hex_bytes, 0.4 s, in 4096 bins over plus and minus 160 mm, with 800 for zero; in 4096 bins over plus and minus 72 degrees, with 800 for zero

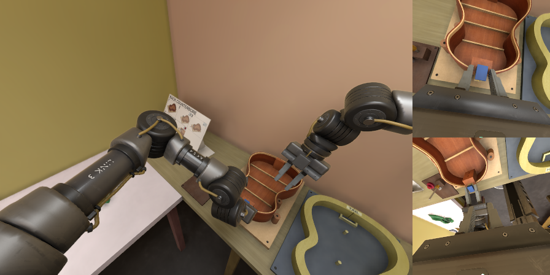R 243 417 296, -42 90 -15, 59 14 -80, 28. L 150 580 310, 43 77 47, 73 1 -69, 35. Base. Camera 1540, 0 63 78, 100 0 0

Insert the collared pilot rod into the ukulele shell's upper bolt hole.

800800800800800800BE988D7626D67E784680FAEB800800800
